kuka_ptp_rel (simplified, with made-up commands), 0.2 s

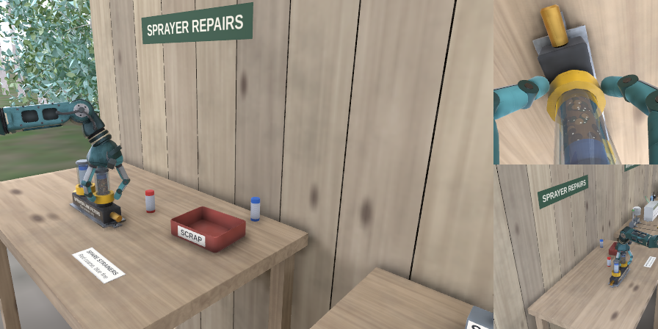R joints 26 24 71 -17 -65 -148, 495 -221 82, -7 10 -99, -58 81 12, 59, tips 0 -39 152, 32 19 153, -32 18 152. Torso joints 840. Base. Camera -90 -1108 452, 81 53 -27, 55 -83 2

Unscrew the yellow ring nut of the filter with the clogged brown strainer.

PTP_REL {A1 -1.68, A2 2.55, A3 -4.21, A4 -10.10, A5 -9.24, A6 25.98}
GRIP(62.5)
SET_index({index_x 1.5, index_y 0.3, index_z 0.0})
